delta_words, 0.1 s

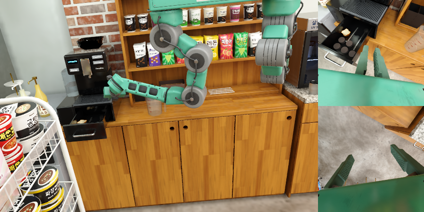R 657 454 1377, 0 100 1, 77 -1 64, 104. L -321 512 1322, -35 59 73, 93 17 32, 16. Base. Camera 719, -4 40 91, 100 9 0

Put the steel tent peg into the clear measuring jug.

R down 8 L down 8 B500500500
